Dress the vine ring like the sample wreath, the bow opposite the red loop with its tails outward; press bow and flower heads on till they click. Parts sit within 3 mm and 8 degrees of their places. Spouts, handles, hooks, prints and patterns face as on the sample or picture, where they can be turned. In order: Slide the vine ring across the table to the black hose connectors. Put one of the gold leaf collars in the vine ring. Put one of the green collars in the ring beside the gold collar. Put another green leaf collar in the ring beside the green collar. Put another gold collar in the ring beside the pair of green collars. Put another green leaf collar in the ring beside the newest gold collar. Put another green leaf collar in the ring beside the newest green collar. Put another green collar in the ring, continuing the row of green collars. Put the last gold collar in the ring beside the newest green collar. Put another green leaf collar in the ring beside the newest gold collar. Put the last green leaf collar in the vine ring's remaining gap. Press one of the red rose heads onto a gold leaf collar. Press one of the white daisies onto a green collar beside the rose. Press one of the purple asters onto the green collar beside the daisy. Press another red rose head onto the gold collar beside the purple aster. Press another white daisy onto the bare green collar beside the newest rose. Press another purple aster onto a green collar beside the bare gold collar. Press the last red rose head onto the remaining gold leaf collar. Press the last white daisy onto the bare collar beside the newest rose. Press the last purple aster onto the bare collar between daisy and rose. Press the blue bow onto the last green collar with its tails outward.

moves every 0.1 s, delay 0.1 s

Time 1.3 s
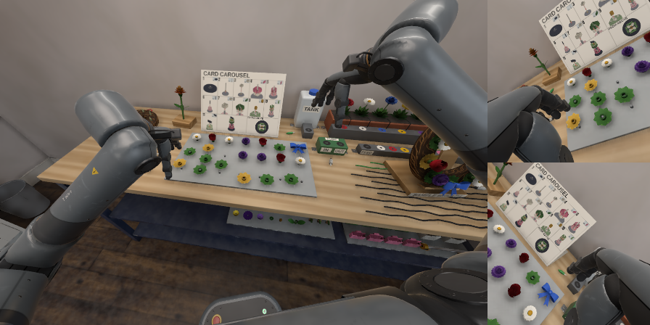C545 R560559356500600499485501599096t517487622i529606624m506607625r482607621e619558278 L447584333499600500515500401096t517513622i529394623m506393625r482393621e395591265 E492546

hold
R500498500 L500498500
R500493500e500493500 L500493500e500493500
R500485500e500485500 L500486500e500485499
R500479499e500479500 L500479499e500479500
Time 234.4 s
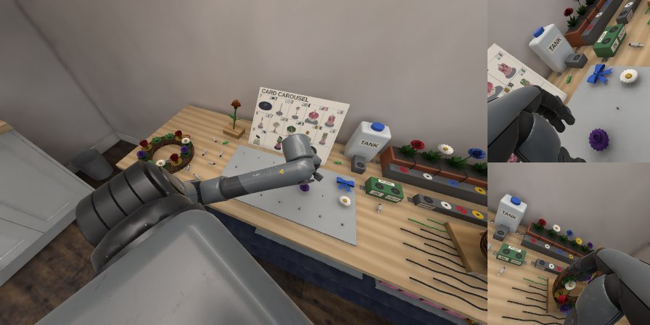C549 R638558258499600499570501571096t517487622i529606623m506607625r482607621e610557164 L565629341498600501421500439048t517486623i526421625m506421625r487460566e466613312 E545550

L550501484499504500500
L550504484499504499500
L549508484500504499500
L547514485500504499500
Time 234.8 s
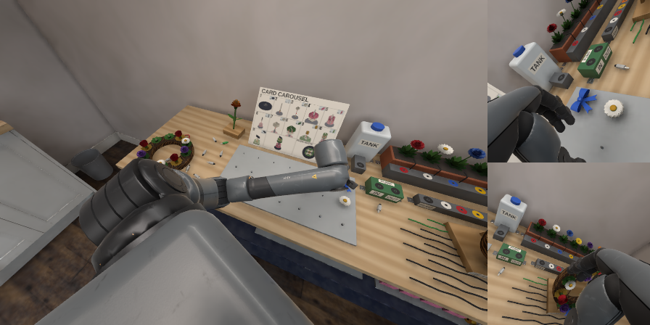C549 R638558258499600499570501571096t517487622i529606623m506607625r482607621e610557164 L584630335498600501417499444048t517486623i526421625m506421625r487460566e480611312 E545550

L543521486500504499500
L531526490500503499500
L519529494500502499500e509496500
L509524498e501496506
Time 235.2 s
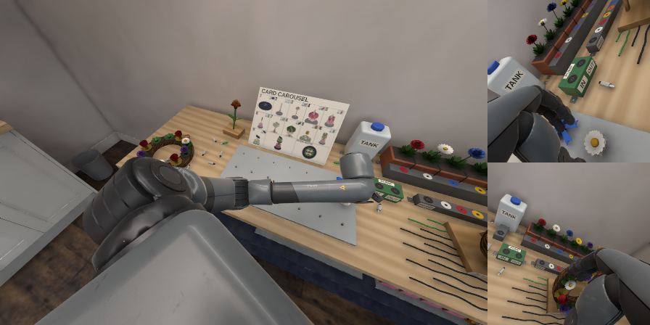C549 R638558258499600499570501571096t517487622i529606623m506607625r482607621e610557164 L602638329498600501414499449048t517486623i526421625m506421625r487460566e494608310 E545550

L502517500e497498506
L499509500499501499500e497500503
Le497500501
L500500501500500499500
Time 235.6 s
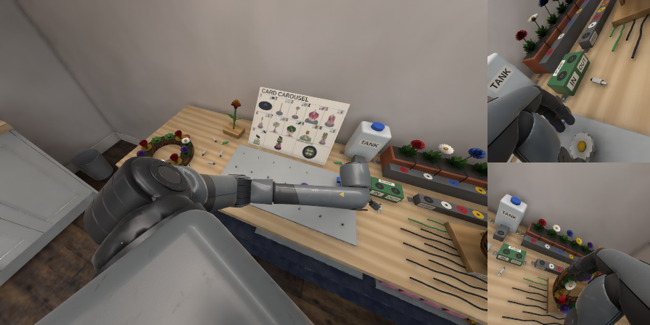C549 R638558258499600499570501571096t517487622i529606623m506607625r482607621e611557164 L604646328498600501413499450048t517486623i526421625m506421625r487460566e495606312 E545550

hold
hold
L499506500
L500512499
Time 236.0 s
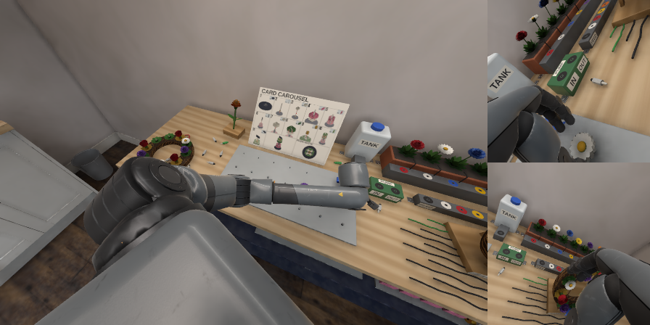C549 R638558258499600499570501571096t517487622i529606623m506607625r482607621e610557164 L604646329499600501413500450048t517486623i526421625m506421625r487460566e494606312 E545550

L500515499
L500514499
L500509499
hold
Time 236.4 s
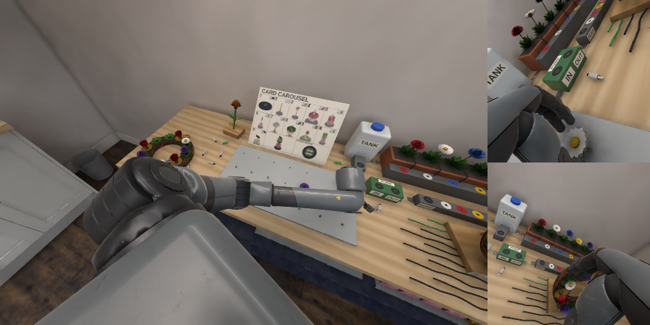C549 R638558258499600499570501571096t517487622i529606623m506607625r482607621e610557164 L604652328499600501413500450048t517486623i526421625m506421625r487460566e494608310 E545550

hold
Lt500497500i500503500m500503500
Lt500491500i499508500m500509500
Lt500497500i500501500m500501500
Lt500493499i500503500m500503499r500500499
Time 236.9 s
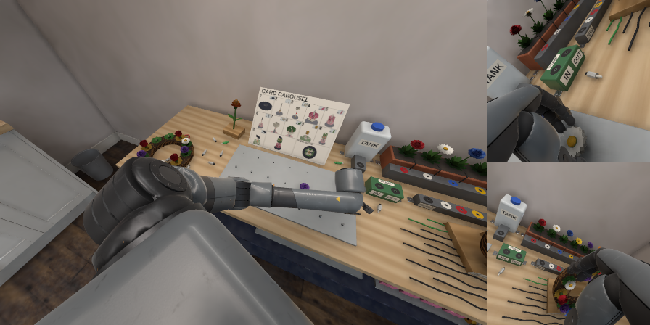C549 R638558258499600499570501571096t517487622i529606623m506607625r482607621e610557164 L604653328499600501413500450042t517483624i526424625m506424625r487460566e494608310 E545550

Lt501488498i500505499m500505498r500500497
Lt501484497i499508499m500508498
Lr500500497
Lt501485497i499509498m500507498r500500497
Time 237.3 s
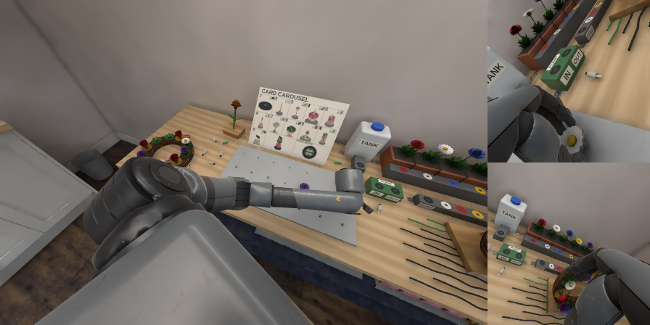C549 R638558258499600499570501571096t517487622i529606623m506607625r482607621e610557164 L604653328499600501413500450035t517478623i526426625m506427624r487460564e494608310 E545550

Lr500500497
Lr500500497
Lr500500497
L500498500
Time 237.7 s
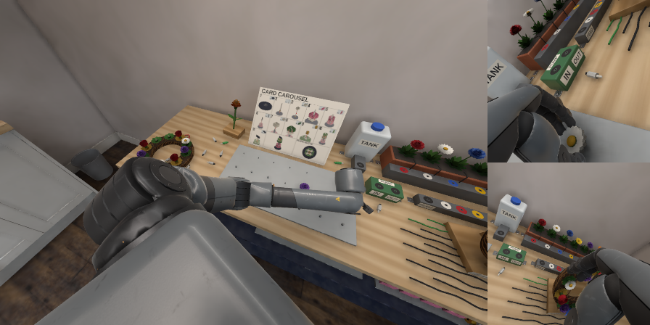C549 R638558258499600499570501571096t517487622i529606623m506607625r482607621e610557164 L604653328499600501413500450035t517478623i526426624m506427624r487460560e494608310 E545550

L500493500r500499498
L499487500
L496478501500498500500
L492469503500497500500r500499499
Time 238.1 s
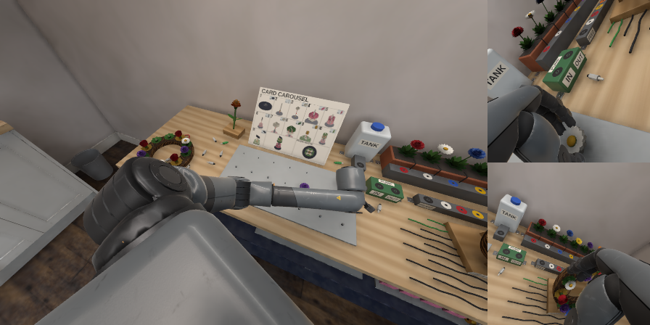C549 R638558258499600499570501571096t517487622i529606623m506607625r482607621e610557164 L604650328499600501413500450035t517478623i526426624m506427624r487459558e494607311 E545550

L482464507500496500500
L471465511500496501500
L461471515500495501500
L456480517500494500500
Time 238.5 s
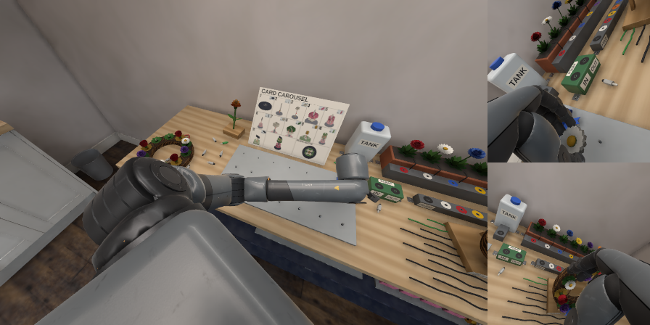C549 R638558258499600499570501571096t517487622i529606623m506607625r482607621e610557164 L597635331499600501416500445035t517478623i526426624m506427624r487458557e489607314 E545550

L452488519500494500500e461505507
L451494519500494501500
L450498520500493501500
L451500520500493501500
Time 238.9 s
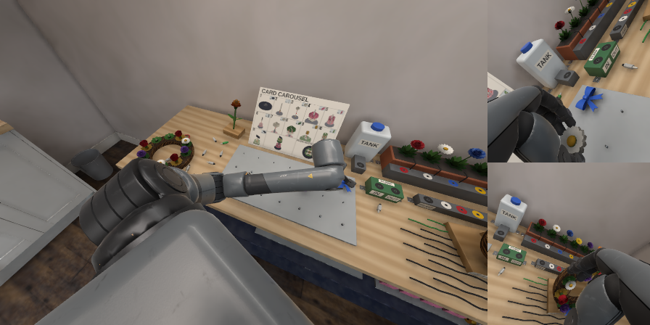C549 R638558258499600499570501571096t517487622i529606623m506607625r482607621e610557164 L577629339500600501421500438035t517478623i526426624m506427624r487458557e473610316 E545550

L450501520500493501500
L451500520500492500500
L451500520500492500500
L451500519500492501500
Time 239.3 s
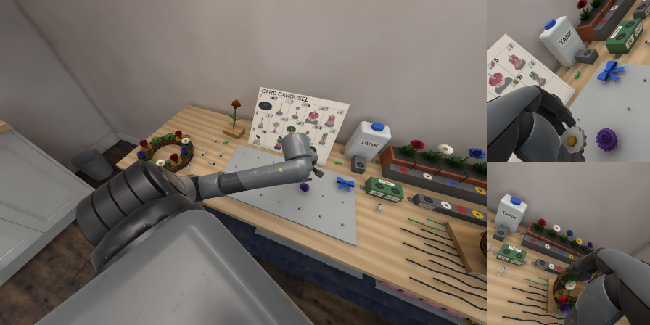C549 R638558258499600499570501571096t517487622i529606623m506607625r482607621e610557164 L555629347500600501429500430035t517478623i526426624m506427624r487458557e455611313 E545550

L451501519500492501500
L451500519500492501500
L451500519500492501500e464491487
L451500519500491500500
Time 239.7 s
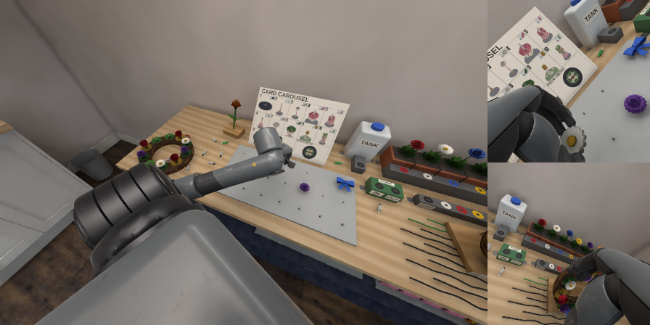C549 R638558258499600499570501571096t517487622i529606623m506607625r482607621e610557164 L534629356499600501438500422035t517478623i526426624m506427624r487458557e438609308 E545550

L452500520500491500500
L451500520500491501500
L451500519500492501500
L451500519500492500500
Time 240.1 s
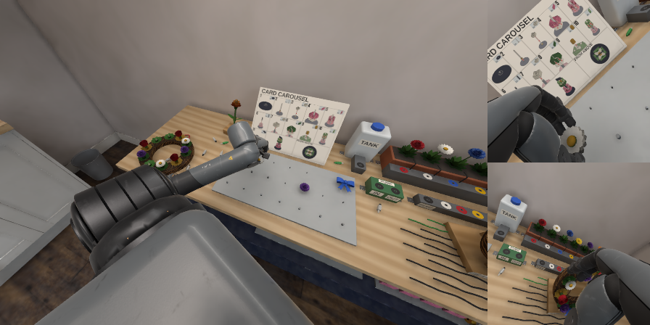C549 R638558258499600499570501571096t517487622i529606623m506607625r482607621e611557164 L512629364499600501449500414035t517478623i526426624m506427624r487458557e425605300 E545550

L451500519500491500500
L451501519500491501500
L452501520500491501500
L451500520500491500500
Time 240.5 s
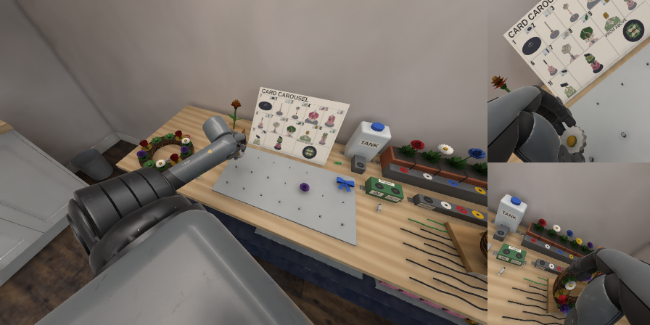C549 R638558258499600499570501571096t517487622i529606623m506607625r482607621e611557164 L488629373499600500461500408035t517478623i526426624m506427624r487458557e415602290 E545550

L451500519500491500500
L451500519500491501500e489492490
L451500519500491501500t503485497r500499499e490492492
L452500520501492500500e493494494
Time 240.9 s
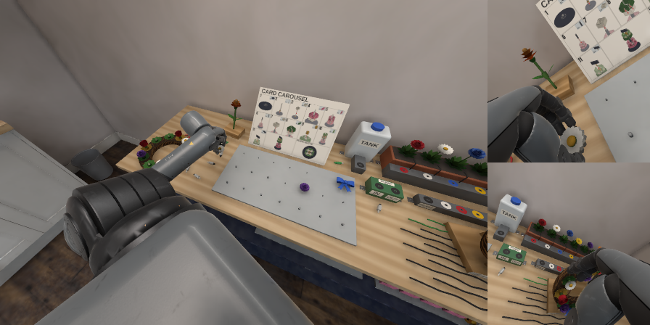C549 R638558258499600499570501571096t517487622i529606623m506607625r482607621e610557164 L469629380499600499473499404035t517478623i526426624m506427624r487458557e411599286 E545550

L452500520501492500500
L451500519500492500500
L451499519500492501500
L451500519500492501500
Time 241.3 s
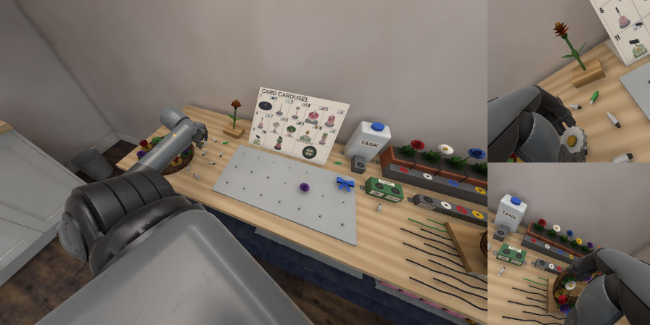C549 R638558258499600499570501571096t517487622i529606623m506607625r482607621e610557164 L447629389499600500485499401035t518478623i526426624m506428624r486457556e409597284 E545550

L451500519500492500500
L452500519500492500500
L452500519501492501500
L451500520501493501500
